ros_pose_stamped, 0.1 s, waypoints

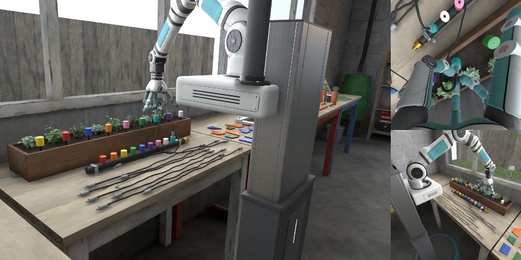R 641 -180 176, 0 1 -100, 100 0 0, 16, tips 0 -16 133, 112 -36 130, 9 13 133, -10 13 133, -113 -36 129. Base. Camera -385 826 455, 59 -77 -25, -78 -62 5
pose: {position: {x: 0.6409, y: -0.1801, z: 0.1756}, orientation: {x: -0.706, y: -0.708, z: -0.002, w: 0.004}}
gripper: {position: 0.0158}
thumb: {thumb_x: 0.0000, thumb_y: -0.0157, thumb_z: 0.1328}
index: {index_x: 0.1117, index_y: -0.0364, index_z: 0.1302}
middle: {middle_x: 0.0093, middle_y: 0.0130, middle_z: 0.1327}
ring: {ring_x: -0.0096, ring_y: 0.0128, ring_z: 0.1328}
little: {little_x: -0.1128, little_y: -0.0364, little_z: 0.1293}
base: {forward: 0.0000, left: 0.0000, turn_left: 0.000}

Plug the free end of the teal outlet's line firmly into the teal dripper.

pose: {position: {x: 0.6411, y: -0.1806, z: 0.1758}, orientation: {x: -0.706, y: -0.708, z: -0.002, w: 0.003}}
gripper: {position: 0.0118}
thumb: {thumb_x: 0.0000, thumb_y: -0.0117, thumb_z: 0.1328}
index: {index_x: 0.1136, index_y: -0.0373, index_z: 0.1283}
middle: {middle_x: 0.0073, middle_y: 0.0100, middle_z: 0.1327}
ring: {ring_x: -0.0076, ring_y: 0.0098, ring_z: 0.1328}
little: {little_x: -0.1133, little_y: -0.0364, little_z: 0.1291}
base: {forward: 0.0004, left: -0.0002, turn_left: 0.000}
